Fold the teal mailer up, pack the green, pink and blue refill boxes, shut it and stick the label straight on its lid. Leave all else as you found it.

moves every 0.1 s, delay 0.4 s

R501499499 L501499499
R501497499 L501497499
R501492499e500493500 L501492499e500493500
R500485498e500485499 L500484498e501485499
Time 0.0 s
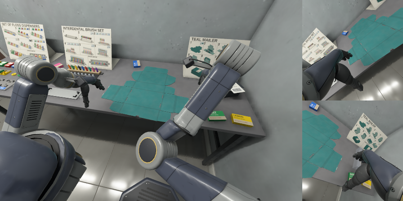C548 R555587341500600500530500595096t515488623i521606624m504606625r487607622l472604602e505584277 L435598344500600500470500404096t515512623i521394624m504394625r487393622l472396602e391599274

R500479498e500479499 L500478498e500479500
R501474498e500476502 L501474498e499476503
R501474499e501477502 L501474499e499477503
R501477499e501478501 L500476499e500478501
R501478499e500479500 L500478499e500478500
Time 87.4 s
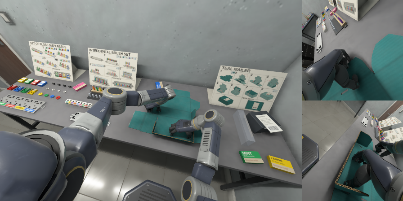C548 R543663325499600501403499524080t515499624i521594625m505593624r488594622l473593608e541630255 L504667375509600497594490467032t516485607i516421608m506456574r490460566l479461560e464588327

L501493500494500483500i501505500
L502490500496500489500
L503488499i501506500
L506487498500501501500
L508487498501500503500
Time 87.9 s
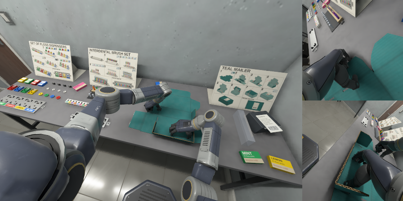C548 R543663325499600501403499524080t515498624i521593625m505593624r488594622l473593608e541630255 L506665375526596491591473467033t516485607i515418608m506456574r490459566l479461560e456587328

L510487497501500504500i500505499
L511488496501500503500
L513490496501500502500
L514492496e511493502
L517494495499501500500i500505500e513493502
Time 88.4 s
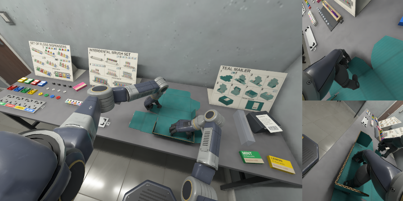C548 R543663325499600501403499524080t515498624i521593625m505593624r488594622l473593608e541630255 L507659375532594489589466468032t516485607i516420609m506456574r490459566l479461560e452586329

L519497494i500505501
L521500494
L522501494499501499500i500503502
L518499494500505499500i500501500
L517500493500510499500i500499500
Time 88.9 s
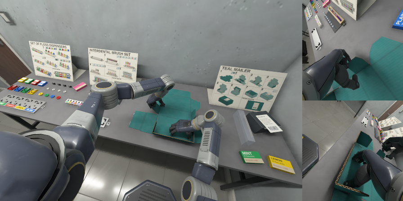C548 R543663325499600502403499524080t515498624i521593625m504593624r488594622l473593608e541630255 L511653374528596491590470468031t516485607i516421607m506456574r490460566l479461560e457582330

L517503492500512500500
L518505492500513500500i500498500
L518507492500514500500
L517510493500513500500i500499500
L515513494500512500500e511501498
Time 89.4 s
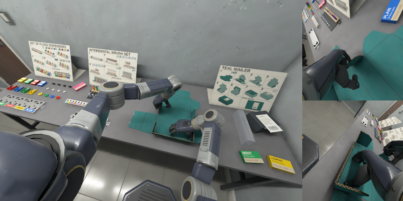C548 R543663325499600501403499524080t515499624i521594625m505593624r488594622l473593608e541630255 L521652370528595487587469461030t516485607i516425608m506456574r490459566l479461560e463582329

L513514494500512500500e509501498
L510515495500512500500e505506497
L505513497500510500500
L495492501500503500500i500499500
L484469504501495500500
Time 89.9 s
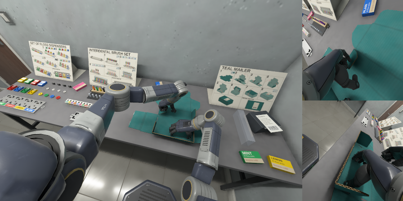C548 R543663325499600501403499524080t515499624i521594625m505593624r488594622l473593608e541630255 L530657366524595481575469441031t516485607i516422608m506456574r490459566l479461560e469583328

L479459505502490502500i499499500
L477458502503488504500e484479507
L471463499504487506500e481479506
L464471496504487506500i500501500e477484505
L458485494503488505500e470493502
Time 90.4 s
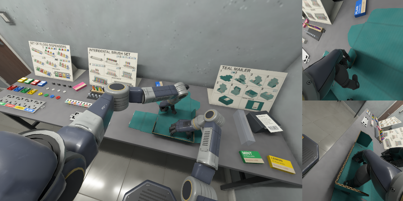C548 R543663325499600501403499524080t515499624i521594625m505593624r488594622l473593608e541630255 L529655365522595479569470434032t516485607i516421608m506456574r490460566l479461560e466582329

L454497492501490505500e465499499
L452503490501492504500e464503497
L452505490501493503500e461503494
L453506490501493503500e463503492
L455508490501493504500e465503490
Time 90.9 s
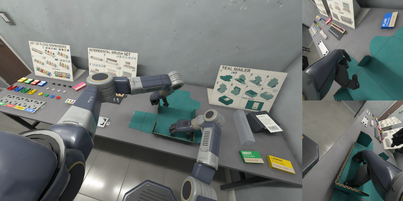C548 R543663325499600501403499524080t515499624i521594625m505593624r488594622l473593608e541630255 L511638364517598491584481450031t516485607i516421609m506456574r490459566l479461560e453573332

L460515492501494503500e470507489
L468523495500495502500e478510490
L480530498e490513493
L490535500500499501500e498516495
L495536501e502517496
